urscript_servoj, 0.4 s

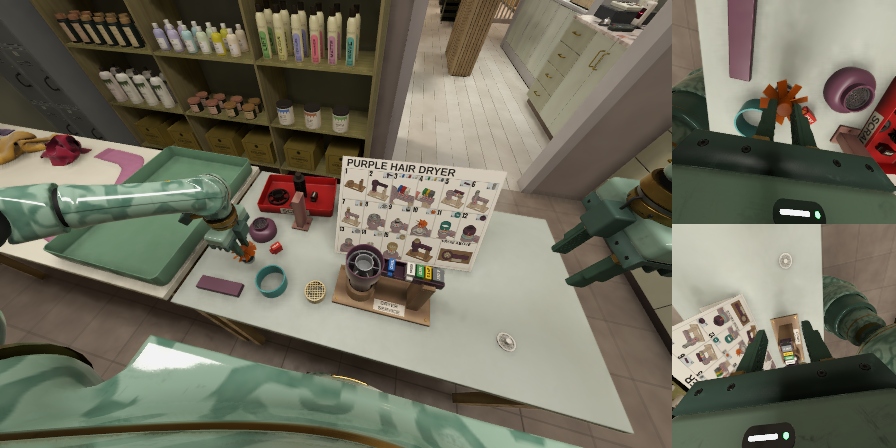R joints 103 71 -89 127 138 -117 7, 357 -302 335, -1 1 -100, -100 2 1, 48. L joints 68 67 -91 109 95 -82 -21, 391 342 109, 1 -1 -100, 100 -1 1, 20. Torso joints 392. Base. Head 12 52. Camera 121 16 642, 60 13 -79, 21 -98 0
servoj([1.8051, 1.2402, -1.5594, 2.2160, 2.4083, -2.0444, 0.1172]) # right
rq_move(143) # right
servoj([1.1865, 1.1613, -1.5814, 1.9049, 1.6505, -1.4396, -0.3629]) # left
rq_move(209) # left
set_torso([0.392])
set_base([0.000, 0.000, 0.0000])
set_head([0.2098, 0.9085])

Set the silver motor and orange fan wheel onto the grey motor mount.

servoj([1.3279, 1.0475, -1.5716, 2.0582, 1.7948, -1.6660, -0.0436]) # left
rq_move(231) # left
set_head([0.2079, 0.9075])
